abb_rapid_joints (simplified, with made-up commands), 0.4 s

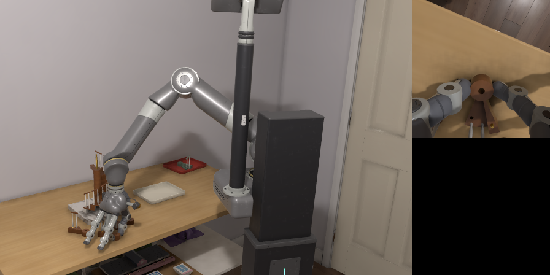R joints -54 52 29 101 -50 44 -40, 186 541 25, 0 1 -100, -70 71 0, 24, tips 0 -24 177, 30 120 161, 0 23 179, -30 125 157. Torso joints 793. Base. Camera -1366 643 873, 92 -26 -29, -26 -96 4
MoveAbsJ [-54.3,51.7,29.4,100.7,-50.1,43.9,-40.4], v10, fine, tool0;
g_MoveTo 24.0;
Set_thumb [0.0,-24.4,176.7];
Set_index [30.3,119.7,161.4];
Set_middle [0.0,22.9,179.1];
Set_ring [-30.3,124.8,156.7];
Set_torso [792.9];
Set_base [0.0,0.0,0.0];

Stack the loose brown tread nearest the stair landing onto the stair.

MoveAbsJ [-53.6,50.1,30.2,101.1,-49.5,45.2,-41.4], v40, fine, tool0;
g_MoveTo 6.0;
Set_thumb [0.0,-1.2,165.6];
Set_index [30.3,111.6,167.8];
Set_middle [0.0,-13.0,160.4];
Set_ring [-30.3,112.9,166.3];
Set_base [0.0,0.1,0.0];
